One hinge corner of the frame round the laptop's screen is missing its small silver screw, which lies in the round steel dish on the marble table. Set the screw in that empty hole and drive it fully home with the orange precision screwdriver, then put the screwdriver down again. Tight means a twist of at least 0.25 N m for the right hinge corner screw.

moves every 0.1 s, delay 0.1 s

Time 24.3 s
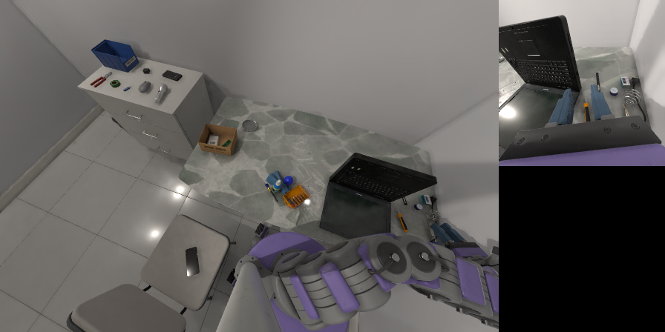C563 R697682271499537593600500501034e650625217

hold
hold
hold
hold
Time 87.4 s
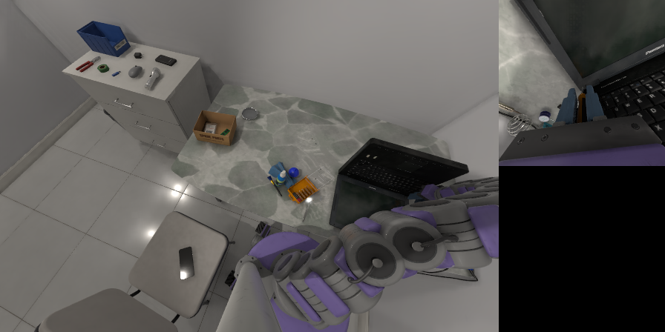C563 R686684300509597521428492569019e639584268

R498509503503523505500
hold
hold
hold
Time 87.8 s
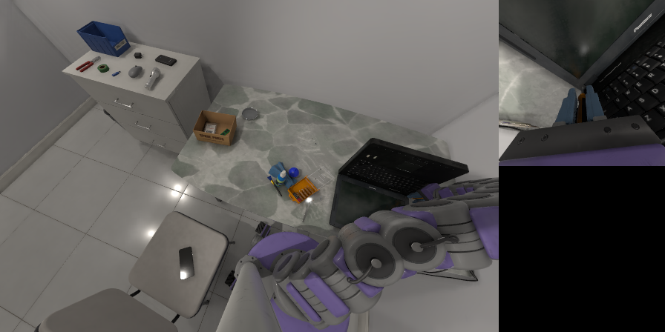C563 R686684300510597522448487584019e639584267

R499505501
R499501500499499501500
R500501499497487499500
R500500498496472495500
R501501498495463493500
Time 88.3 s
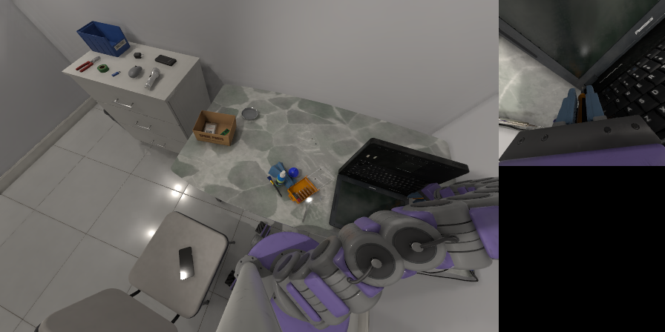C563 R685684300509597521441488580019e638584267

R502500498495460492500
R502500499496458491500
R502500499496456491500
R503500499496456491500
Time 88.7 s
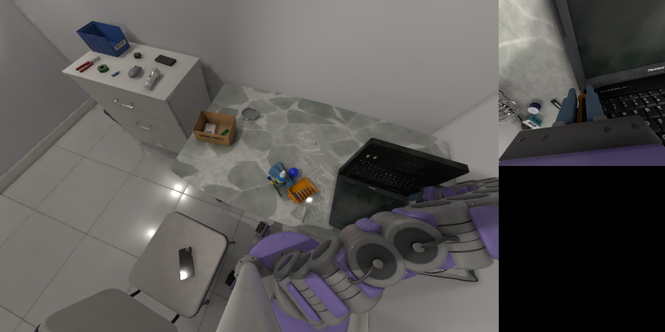C563 R686684299508598520406501534019e639584267

R503500500497458491500
R502500500499461490500
R502501500501465490500
R501504500501479493500
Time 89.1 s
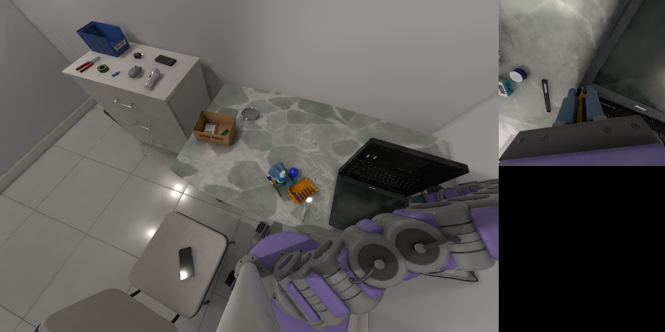C563 R687684299509597522405515473019e639584266

R500507501500495498500
R499508501499514504500
R498508502498529508500
R497508501499538510500
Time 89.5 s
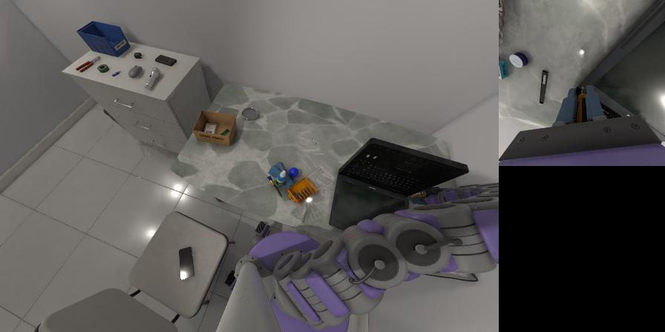C563 R688684299509596525409518463019e641585265

R497508501500542510500
R497508501502544510500
R496508502503545510500
R496508502503545510500
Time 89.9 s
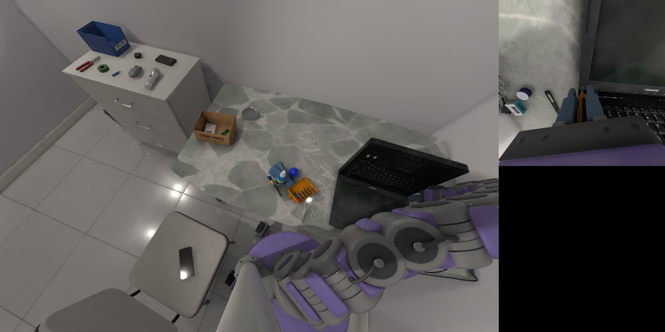C563 R687684299508597521402504520019e640585268

R497508503503544509500
R497508503503541509500
R497508503504536508500
R498504501503523505500
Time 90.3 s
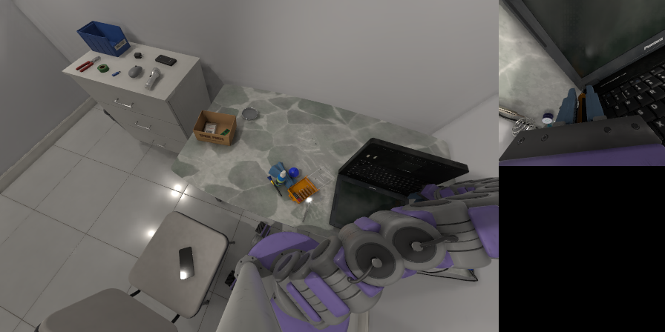C563 R686684300509597521432491573019e639584268

R499501500501507502500
R499500499497488499500
R500500498495473495500
R501500498495464493500
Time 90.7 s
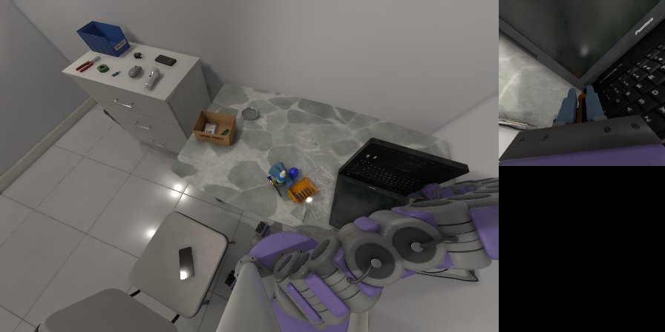C563 R685684300509597521441488580019e638584267

R502500498496460492500
R502500499496457492500
R502500499496456491500
R503500499496457490500
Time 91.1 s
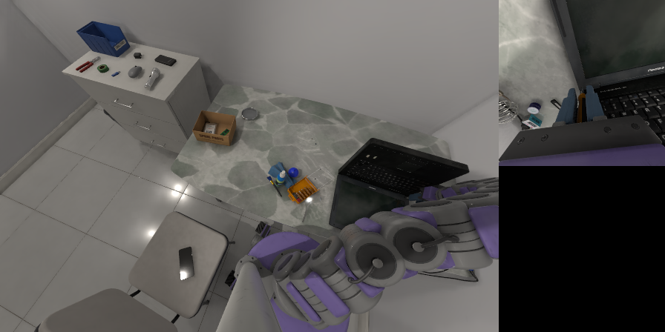C563 R686684299508598520406500534019e639584267

R503500499497458490500
R502500500499460490500
R502500500501465490500
R501500499501479494500
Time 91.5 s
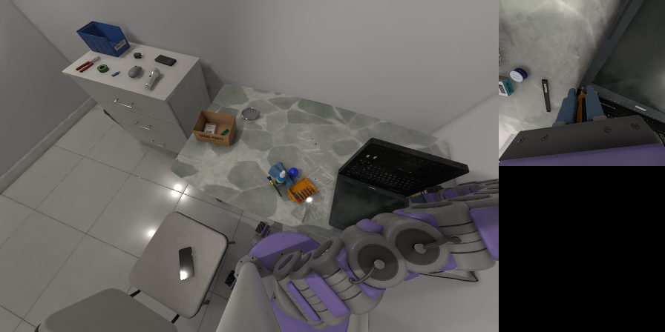C563 R687684299509597522405515472019e639584266

R500500500500493498500
R499500500
hold
R499501500
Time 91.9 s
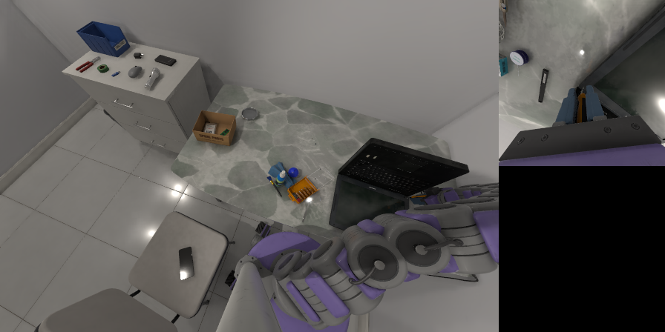C563 R688684299509596525413520455019e640584264

R499504501
R500507501500503500500
R499508502499515504500
R498508502498529508500
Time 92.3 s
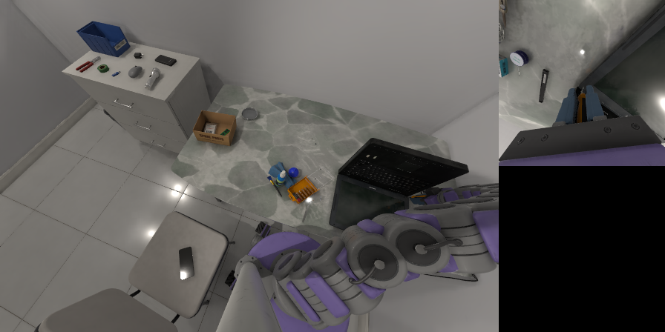C563 R688684299510596525411520459019e641585265

R497508502499538510500
R497508501501542510500
R496508501502545510500
R496508502503546510500
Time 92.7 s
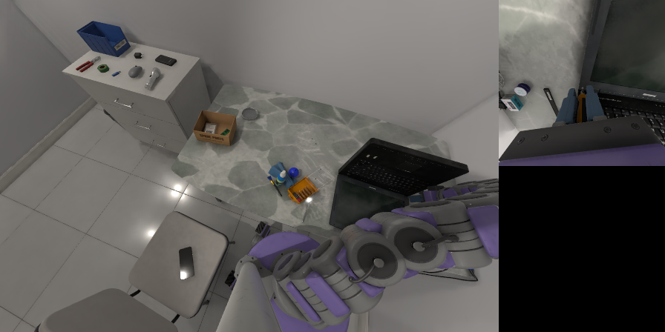C563 R687684299508597521401506512019e640585268

R496508502503545510500
R497508503503543510500
R497508503504541509500
R497508503504536508500
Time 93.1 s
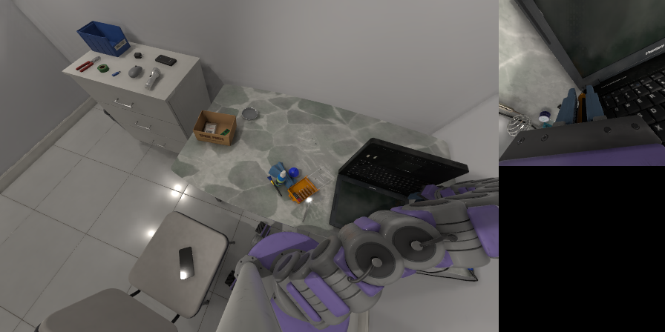C563 R686684300509597521428492568019e639584268

R498505502503523505500
R499501500500507502500
R500500499497488498500
R500500498495473495500
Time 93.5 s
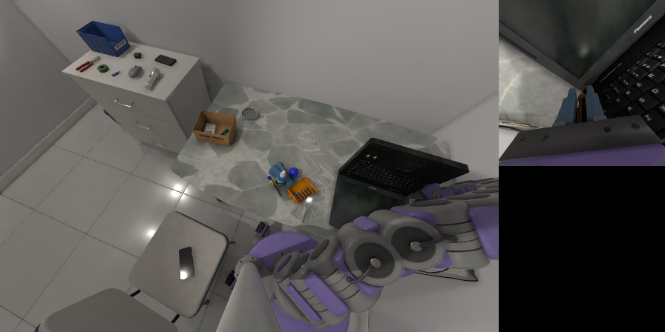C563 R685684300509597521445487583019e638584267

R501500498495464493500
R502500498496459492500
R502500499496457491500
R502500499496456491500
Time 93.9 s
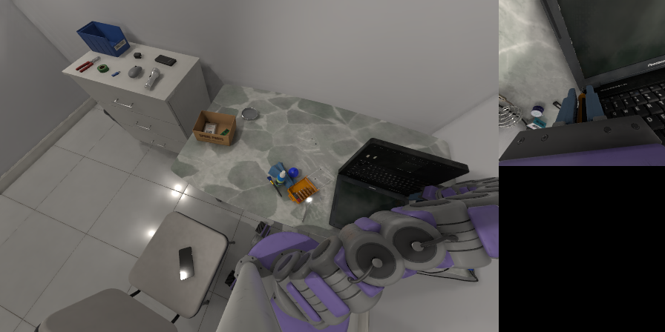C563 R686684299508598520409499541019e638584267

R503500499496457491500
R503500499498458490500
R502500500499461490500
R501501500500466490500
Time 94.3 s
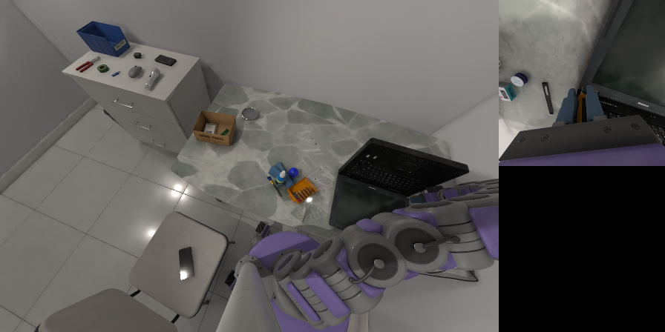C563 R687684299508597522403513479019e639584267

R501504500501479494500
R501507501500495498500
R499508502499513503500
R498508502498529508500
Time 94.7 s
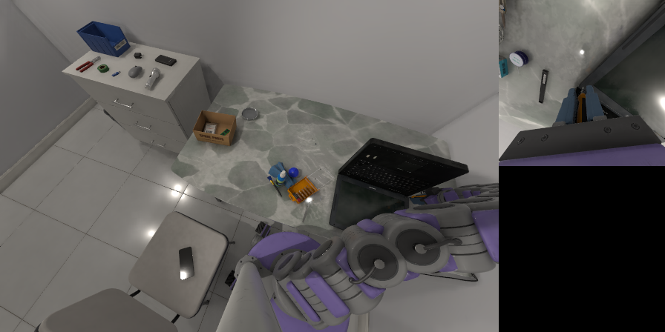C563 R688684299509596525411519459019e641585265

R497508501499538510500
R497508501501542510500
R496508501502544510500
R496508502503545510500
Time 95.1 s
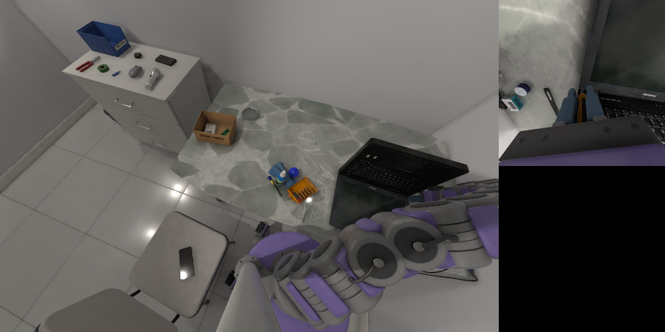C563 R687684299508597521401506512019e640585268

R496508502503545509500
R497508503503544510500e496510507
R497508503504541510500
R497508503504536507500
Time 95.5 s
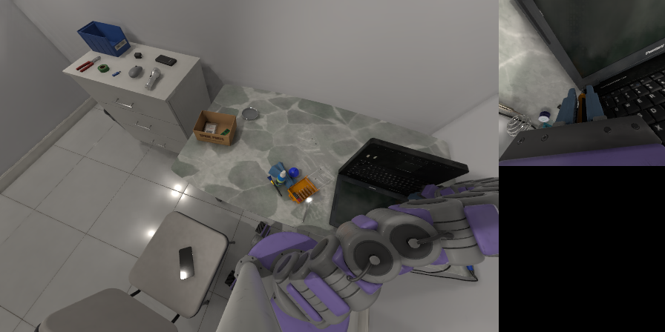C563 R686684300508598520428492568019e639585268

R498508502503523504500
hold
R499508501500503502500
hold
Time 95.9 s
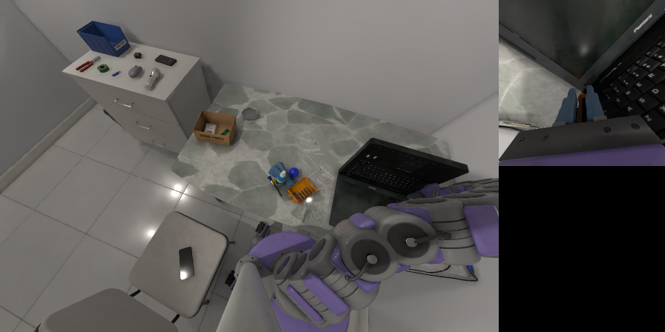C563 R686684300510597522448486584019e638585267

hold
R499504501
R500501500499499501500
R500500499497486498500
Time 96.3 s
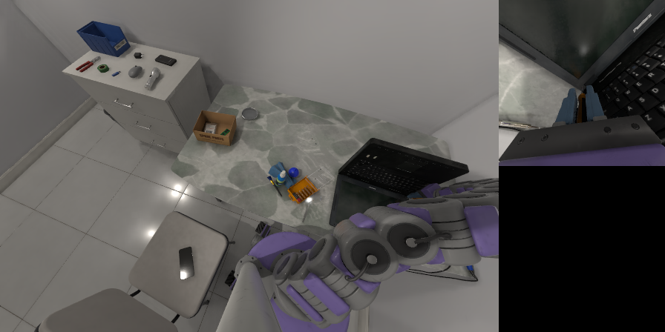C563 R685684300509597522448486584019e637585267

R501500499495472495500
R501500498495464493500
R501500498496460492500
R502500498497457491500
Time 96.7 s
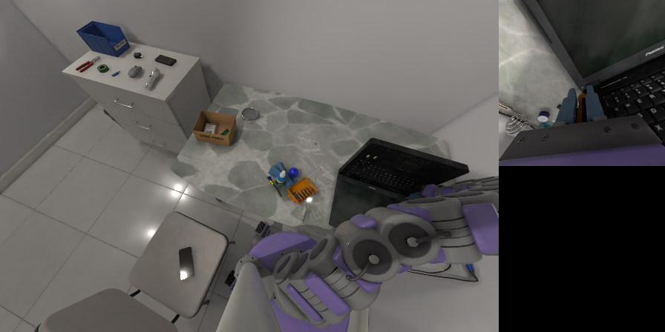C564 R686684299508598519417495555019e638585268

R502500499496456491500
R502500500496457490500
R502500500498458490500
R502500499500461490500
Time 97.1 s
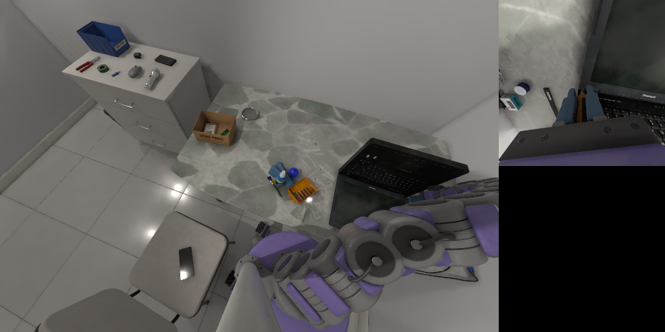C563 R687684299508598520401510494019e639585268

R502501500500466490500
R501504501500479493500
R501507501500494498500
R500508502499513504500
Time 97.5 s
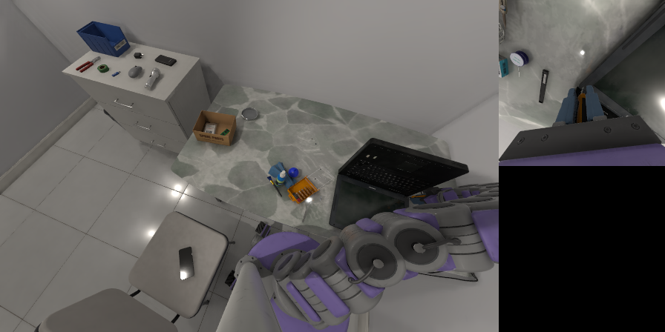C563 R688684299510596525413520456019e640585265

R499508502498529508500
R498508502499538510500
R497508501501543510500
R496508501502545509500
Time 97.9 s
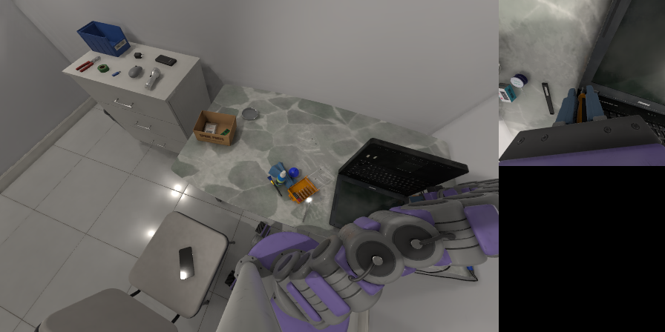C563 R688684299508597521400509496019e640586268

R496508502503546509500
R496508502503545509500
R497508503503544510500
R497508503504541509500
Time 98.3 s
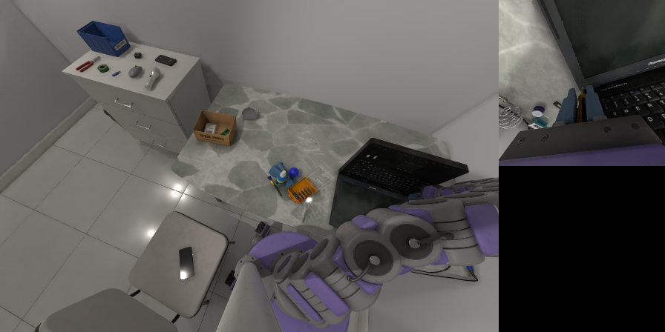C563 R686684299509597520418496557019e639585268

R498508503505536508500
R498504501503523505500
R499501500500507502500
R500500499497488498500
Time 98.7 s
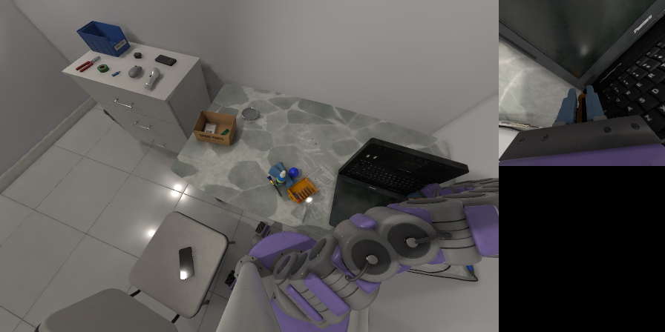C563 R685684300509597521448486584019e637585267

R501500498496473495500
R502500498495464493500
R502500498495460492500
R502500498496457491500
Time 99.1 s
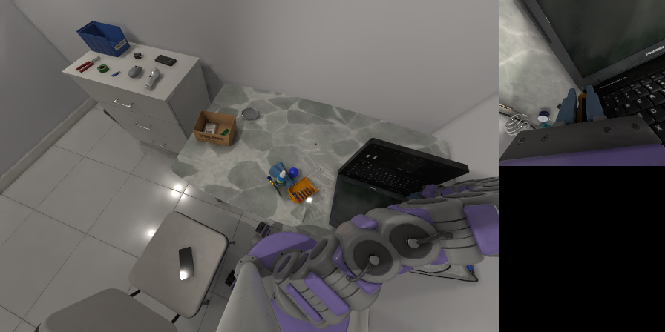C563 R686684299508598520417496556019e638585268

R502500499496456491500
R502500499496457491500
R502500499497458490500
R502500499500460490500
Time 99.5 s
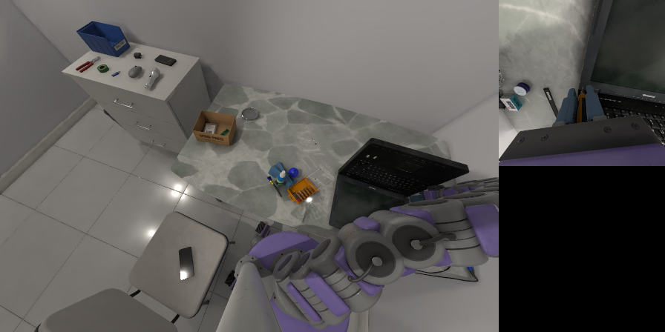C564 R687684299508598520401509494019e639585268

R502500499501465490500
R501500500500479494500
hold
R499500500500499499500
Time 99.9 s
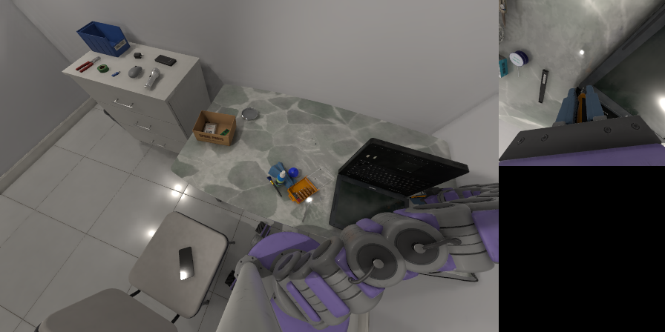C563 R688684298509596525413520455019e639585264

hold
hold
R500504501
R500507502499503501500
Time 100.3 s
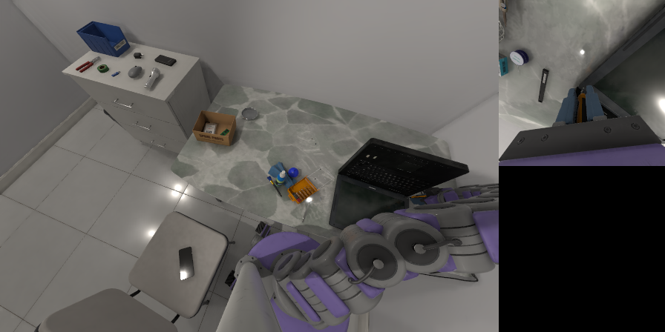C563 R688684298510596525413521455019e639584264

R499508502498516504500
R498508502498529508500
R497508502499538510500
R497508501501542510500
